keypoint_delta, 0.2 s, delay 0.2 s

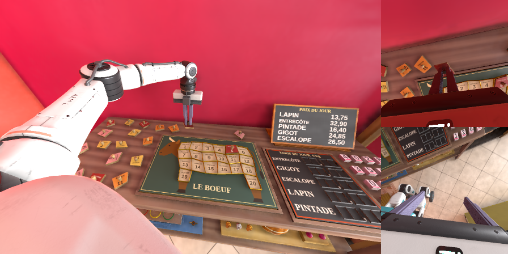R 465 198 -96, 0 100 0, 81 0 -59, 128. L -12 395 549, 0 100 0, 99 0 -17, 11. Base. Head 36 38. Camera 467, 0 62 79, 100 0 0

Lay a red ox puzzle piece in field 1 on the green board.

R500500500 L496481465483500491514500507 B500500500 E499500
